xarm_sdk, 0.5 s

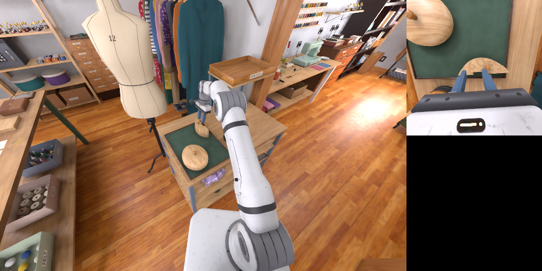R 713 235 155, -11 11 -99, 76 66 -1, 36. Camera 4 157 757, 68 6 -73, 9 -100 0
arm.set_servo_cartesian([713.4, 235.4, 154.9, -179.6, -9.0, 130.9])
arm.set_gripper_position(279)

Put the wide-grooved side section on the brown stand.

arm.set_servo_cartesian([748.1, 257.4, 128.3, -180.1, -10.0, 130.2])
